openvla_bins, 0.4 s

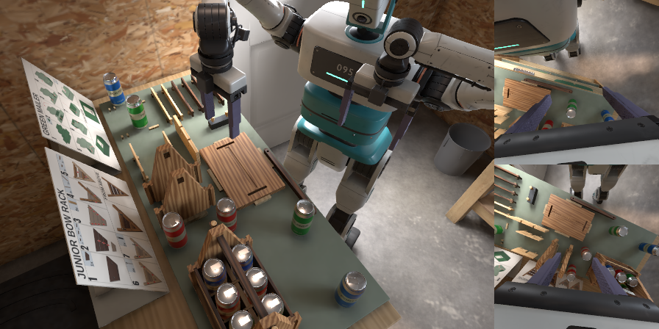R -61 -100 838, 0 62 78, 69 56 -45, 78. L 301 -82 877, 0 63 78, 80 47 -37, 128. Base. Camera 967, 0 -62 -78

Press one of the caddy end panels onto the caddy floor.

70 168 140 127 148 153 84 128 128 128 128 128 128 255 128 128 128
